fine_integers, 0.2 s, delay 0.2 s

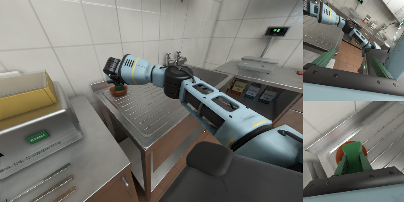R 807 -318 86, 62 -34 -71, -49 -87 -1, 37. L 383 42 342, -20 -91 -38, -93 5 37, 110. Camera 199 -59 373, 61 -55 -57, -67 -74 0
80700,-31820,8595,26515,-6911,11053,3702,38311,4213,34172,15510,-12752,6199,11000

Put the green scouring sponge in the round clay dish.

83165,-31902,8025,26431,-6874,11163,3503,38317,4206,34162,15509,-12752,6196,11000
